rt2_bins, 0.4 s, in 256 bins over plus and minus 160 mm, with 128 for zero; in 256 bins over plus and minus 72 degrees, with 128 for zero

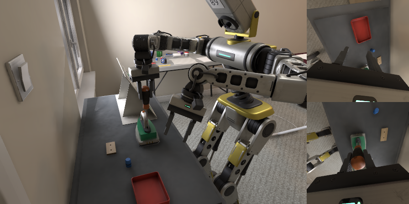R 515 7 243, 0 0 -100, 100 -7 0, 33. L 507 240 191, 41 2 -91, 74 -59 32, 54. Base. Camera 783 717 574, -35 -83 -43, -91 41 -4

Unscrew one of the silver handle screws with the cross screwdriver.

0 127 126 128 129 128 213 254 128 128 128 128 128 128 130 128 128 128
